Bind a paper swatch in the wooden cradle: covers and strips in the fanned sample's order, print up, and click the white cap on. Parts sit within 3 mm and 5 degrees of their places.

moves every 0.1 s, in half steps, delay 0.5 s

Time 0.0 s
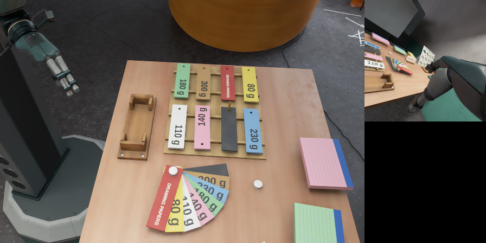C550 R434641396533588467556453431096t515488623i521606624m504606625e439545384

hold
B500500496
B500500485
B500500469
B500500454
R498500499 B500500441
R498500499 B500500432
B500500425
B500500423
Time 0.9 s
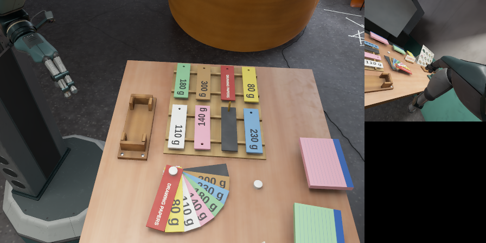C550 R433641395532588466554453430096t515488623i521606624m504606625e438545383

B500500423
B500500428
B500500435
B500500446
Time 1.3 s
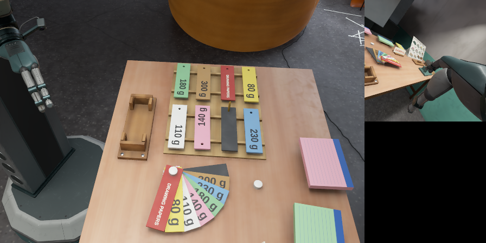C550 R422641385526588461541453422096t515488623i521606624m504606625e427545373

B500500459
B500500475
B500500490
R502500501
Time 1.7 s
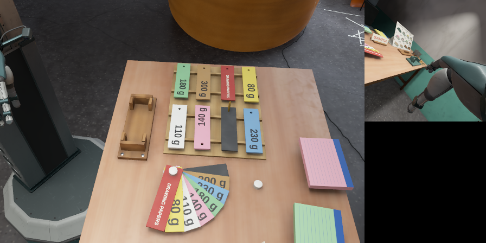C550 R407641375517588456524453415096t515488623i521606624m504606625e409545362

hold
hold
hold
R515492479504496501500t500506501i500494501m500493500
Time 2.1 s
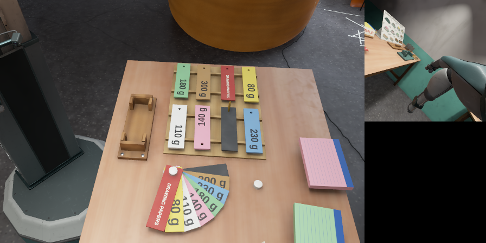C550 R398641371513588455515453413096t515488623i521606624m504606625e397545358

R535484453511490502500t500512501i500488501m500488500
R555474426519486506500i500486501m500488500
R573468412523484507500t500513500i500489500m500488500
R590466417525478508500t500512500i500489500m500488500
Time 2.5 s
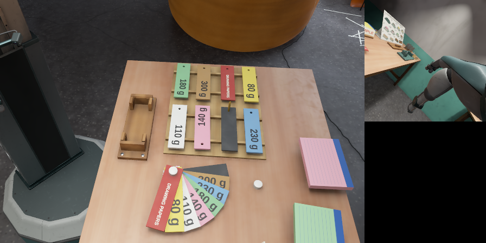C550 R399641371513588455515453413096t515488623i521606624m504606625e397545358

R607470437522474511500t500512500i500490500m500488500
R620480477518466513500t500506500i500497500m500498500
R629490516511460512500t501519498i500489499m500495499
R630496546506456511500t500505500i500496500m500498500
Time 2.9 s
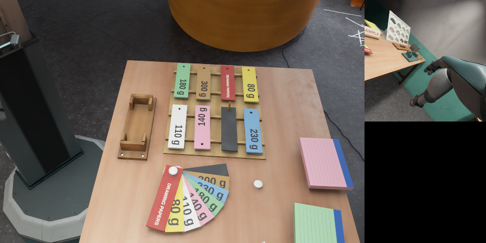C550 R407638361513592464522462410079t515499624i521592626m504594625e402530358

R628498557505456512500t501518498i500486499m500491499
R621500568505456512500t500493500i500503500m500499500
R620500575504456511500t500492500
R618502581502458510500t499489501
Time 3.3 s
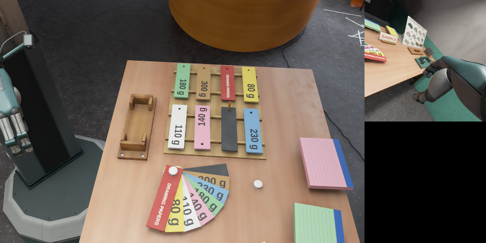C550 R429633352511597480543477413057t515511624i521583626m504584625e414503367

R618500581502458510500
R617500579502460510500
R617500579501462508500
R618502581501464508500
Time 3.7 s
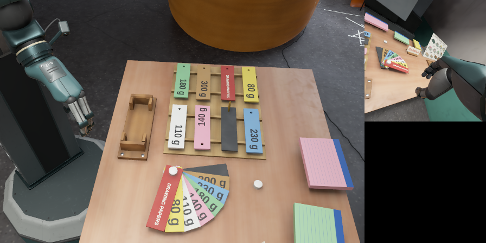C550 R454633363508599486570485430041t516521624i521575625m504579625e430498380

R619502579501466508500
R619500576502470507500
R619500573500472506500
R620500572499472504500
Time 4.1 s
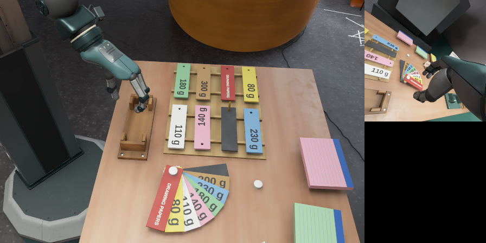C550 R477633379504599489588491453052t515513624i521580625m504581625e442495396

R619500571499474504500
R617500569499478504500
R608500564499480504500
R588500552499484504500
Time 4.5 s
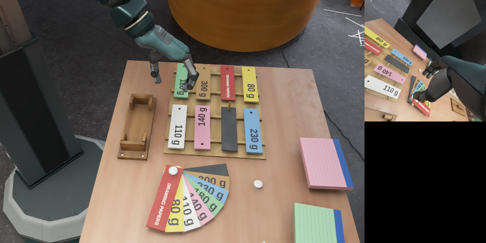C550 R501633394500599490597497474052t515513624i521580625m504581625e451495410

R564498539499488502500
R534498522
hold
hold
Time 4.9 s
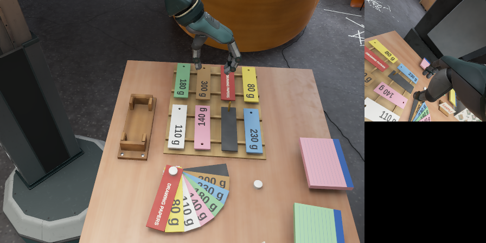C550 R525633407498599489600501492052t515513624i521580625m504581625e457501420

hold
hold
B501500499
B507500492
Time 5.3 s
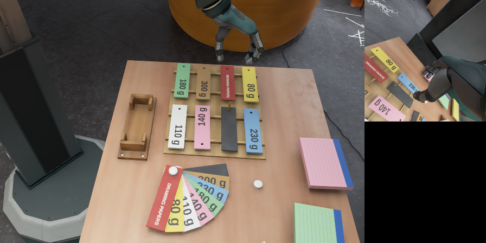C550 R536633414497599488600503499052t515513624i521580625m504581625e460506426

R500500500 B514500484
B516500481
R504502495502500501500 B510500489
hold
hold
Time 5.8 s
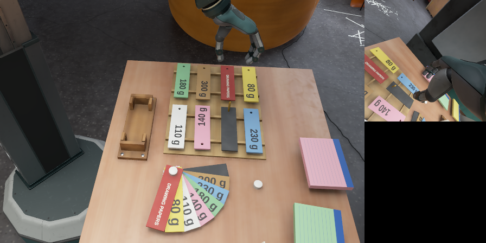C550 R536633414498599488600502499052t515513624i521580625m504581625e460506426

hold
hold
hold
hold
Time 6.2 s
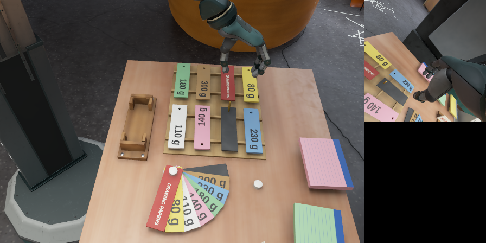C550 R538633403497599488600503494052t515513624i521580625m504581625e462506418

hold
R499500502
R501508498e500508500
R501522498e500520500
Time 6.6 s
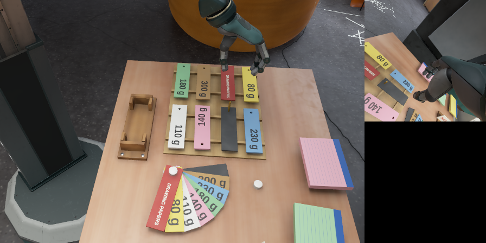C550 R538633404497599488600503495052t515513624i521580625m504581625e462506419

R498534499e500534500
R497546500e500544500
R498556499e503554500
R500550500e503548500
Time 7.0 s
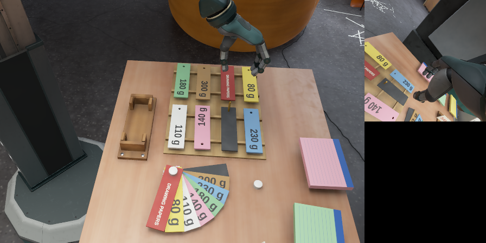C550 R538633404497599488600503495052t515513624i521580625m504581625e462506419

R500540500e500540500
R500536500e499538502
R500544500e500544500
R500542500e500542500
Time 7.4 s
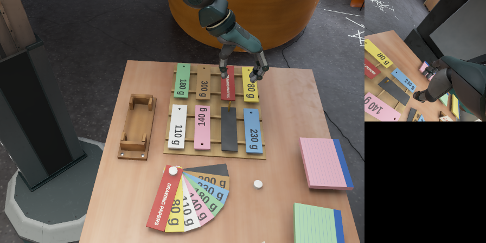C550 R538639404497599488600503495052t515513624i521580625m504581625e463513418

R500542500e500540500
R500536500e500536500
R498534499e500534500
R500532500e500534500
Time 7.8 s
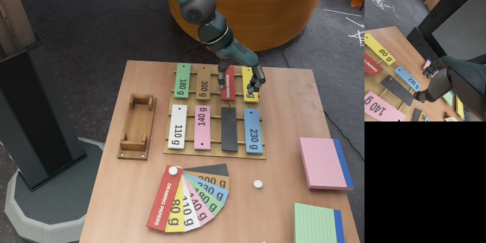C550 R538649404497599488600503495052t515513624i521580625m504581625e463522418

R500534500e500536500
R500536500e499536502
R498534499e497536500
R498526499e497530500
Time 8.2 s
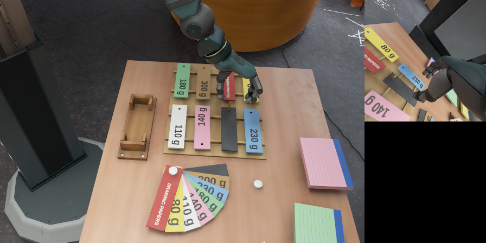C550 R538657404497599488600503495052t515513624i521580625m504581625e463531418

R500514500
hold
hold
hold
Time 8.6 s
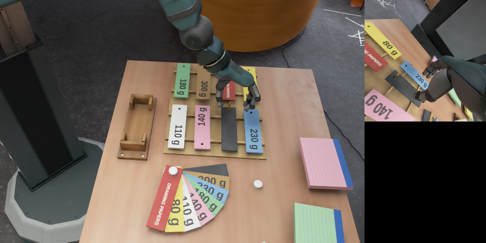C550 R538665404497599488600503495052t515513624i521580625m504581625e463538418

hold
hold
hold
hold
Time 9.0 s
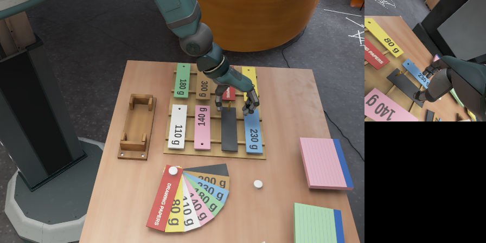C550 R538668404497599488600503495052t515513624i521580625m504581625e462542418

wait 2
R498532496
R497562492500502500500
R497576492
R498566496
R498550499
R498534499
R500518500
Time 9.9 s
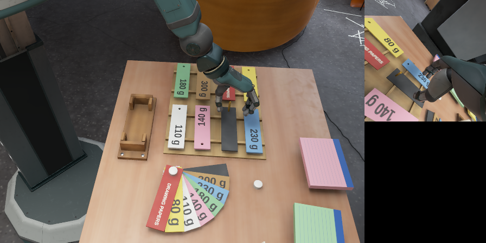C550 R538670404497599488600502495052t515513624i521580625m504581625e463543418

hold
hold
Rm500500501
Rt500507500i500494500m500495501
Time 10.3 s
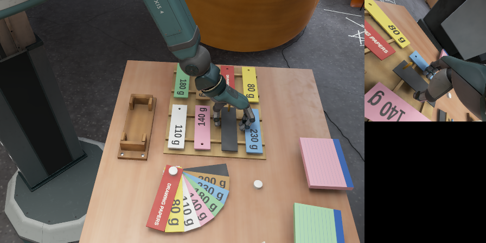C550 R537684403496599488600503494052t515513624i521580625m504581625e465555417

Rt500513500i500488500m500489500
Ri500488500m500488500
Rt500503500i500499500m500499500
Rt501510498i500497499m500500499
Rt502517496i500493498m500498498
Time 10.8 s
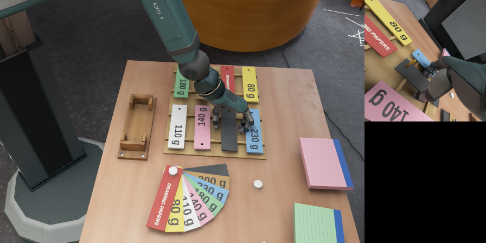C550 R537686403497599488600502494052t515513624i521580625m504580625e465557417

R500496500t501517496i499491498m500496498
R500472500t501517496i499487497m500492498
R496446502
R476432519500498500500
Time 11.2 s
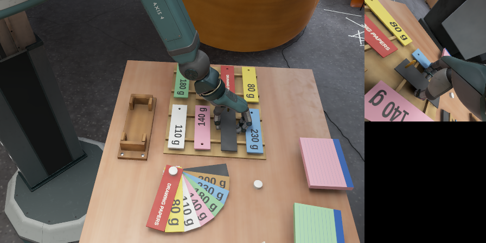C550 R538686403497599488600503494040t515518625i521573626m504573626e465557417

R450434539500494500500i500488498
R429456558499490502500
R417480569499488502500
R410496573500488500500
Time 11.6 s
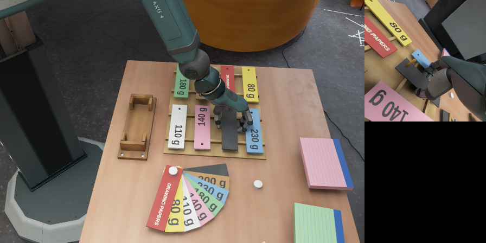C550 R538684403497599488600503494039t515521624i521575625m504575625e465555417

R409498575500488500500
R409498575500486503500
R409498575500484503500
R409498575499484502500
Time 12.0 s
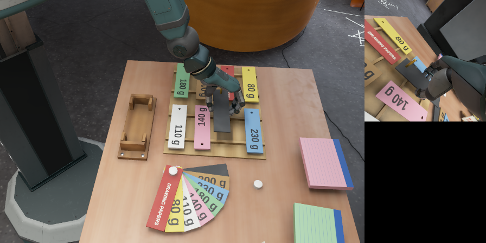C550 R529672409498599488600502498039t515520624i521574625m504574625e462540421

R409498575500482500500
R411498576500480500500
R413498573499480502500
R428498562500482503500
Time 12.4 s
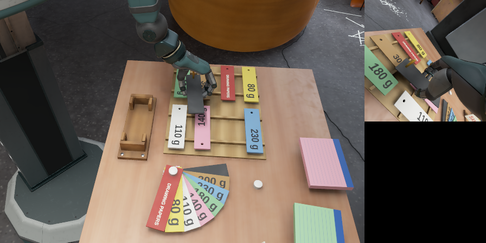C550 R511671424499599487600502507039t515520624i521574625m504574625e460532428

R445498548502486501500
R469500526500492500500
R488500511
hold
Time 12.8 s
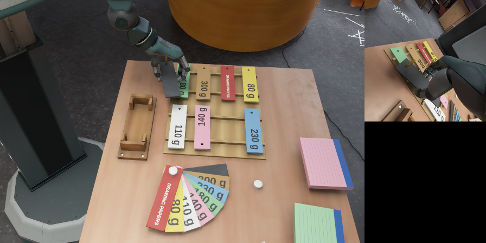C550 R492670439501599486598502519039t515520624i521574625m504574625e459529437

hold
B500500499
B501500491
B503500475
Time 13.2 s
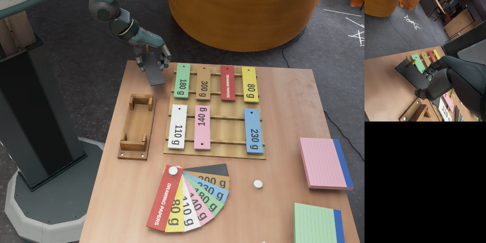C550 R480670448502599486596503529039t515520624i521574625m504574625e459529444

B505500457
R500500497 B507500442
R500500497t500517497m501494499 B508500433
B509499429
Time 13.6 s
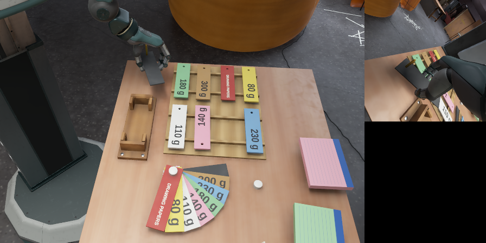C550 R480670449501599486596503529039t515520624i521574625m504574625e459528445

B508499431
B507500438
B506500450
B505500466
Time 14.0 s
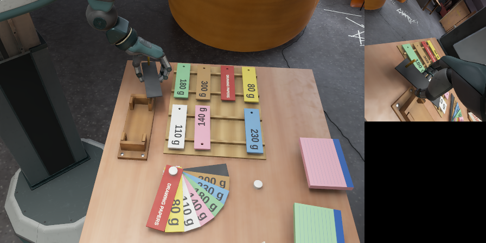C550 R481670433500599486599503517039t515520624i521574625m504574625e459528434

B502500484
hold
R500500503
hold
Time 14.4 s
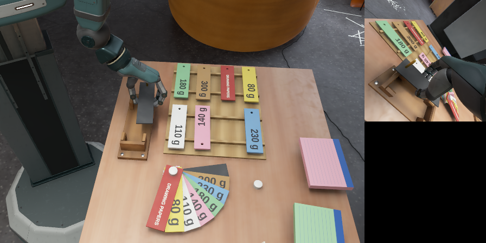C550 R478670411497599486600503498039t514520624i521573625m505574625e457529415

R500500500
Rt502518496
hold
hold
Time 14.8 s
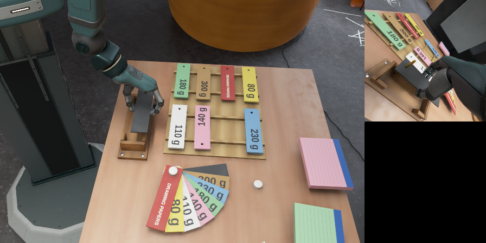C550 R477670405496599486600503494039t514520624i521573625m505574625e455529409

hold
hold
hold
hold
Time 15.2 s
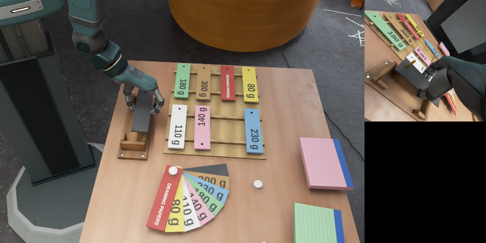C550 R477670406496599487600503494039t514520624i521573625m505574625e456529409

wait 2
R486514501501502498500
R473528503
R473536503500502497500
R482534503
R492532501t503518496
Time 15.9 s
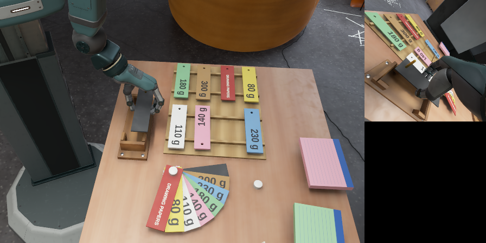C550 R477670406496599486600503494039t514520624i521573625m505574625e456529409

R497528500
R497526500
R500524500
R500524500
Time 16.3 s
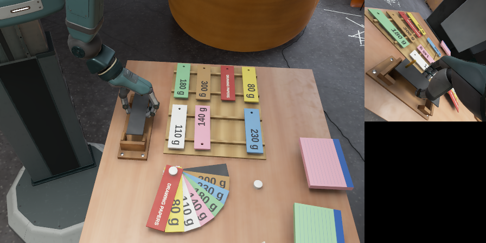C550 R473675406497599487600502493039t514520624i521573625m505574625e458534408

R500522500
R500514500
hold
hold
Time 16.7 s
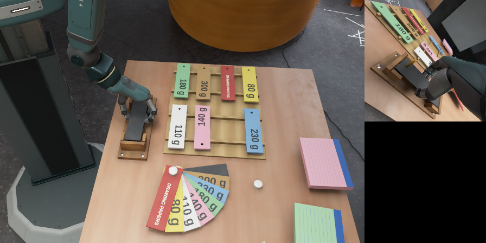C550 R472681406498599487600501493039t515520624i521574625m505574625e460541408

R500502500t501513498i500491499m500495499
R500504500t500505500i500497500m500498500
Rt500499500i500501500m500501500
Rt500498500i500504500m500504500
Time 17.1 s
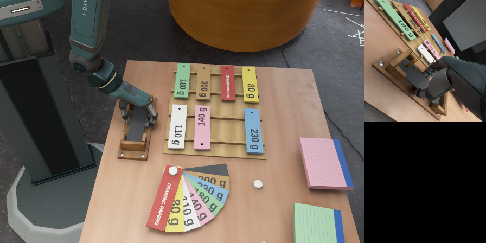C550 R472685406498599487600501493039t515520624i521573625m505574625e461545407

R498502499t500496500i500506500m500506500
R498496499t500495499i500509500m500506499
R498474499i500509500
R503446503t500498500i500504500m500501500
R521428515503498500500i501500500
